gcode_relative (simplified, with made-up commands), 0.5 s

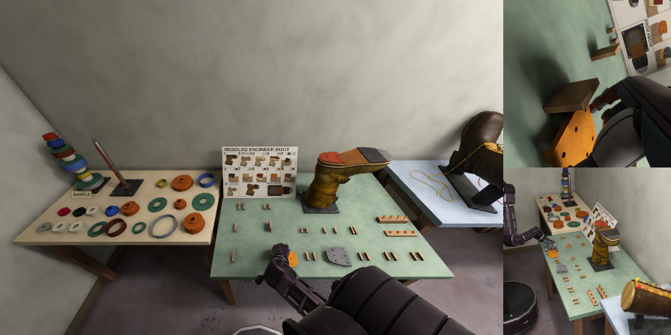R 302 -295 21, -17 -40 -90, 91 -41 1, 48, tips 12 -2 105, 13 80 106, 5 37 53, -8 34 49, -18 34 44. Base. Camera 123 -44 753, 66 -38 -65, -50 -87 0

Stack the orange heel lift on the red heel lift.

G91 G1 X-6.4 Y-17.7 Z28.0 A16.5 B-7.4 C-3.4 S33.0
M100 (thumb) -1.5 -0.1 -0.5
M100 (middle) 0.0 1.0 -0.5
M100 (ring) 0.1 1.8 -1.5
